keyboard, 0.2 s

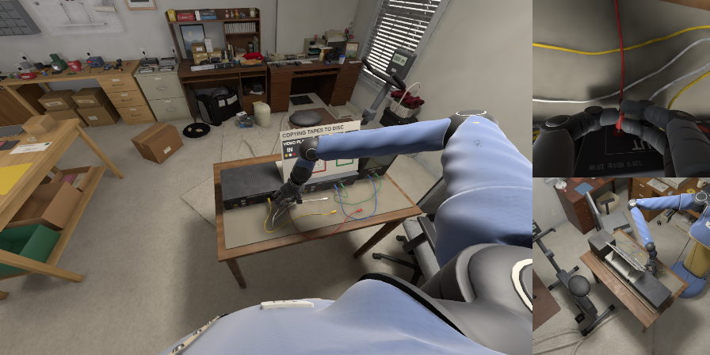R 94 764 511, -17 98 12, -96 -14 -25, 1, tips 0 -14 160, 15 8 161, -15 11 162. Base. Camera 809, 0 75 66, 100 0 0

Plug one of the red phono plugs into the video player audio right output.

> a1 w3 x1 thumb 0 2 -1 index 0 -1 -1 middle 0 -2 -1
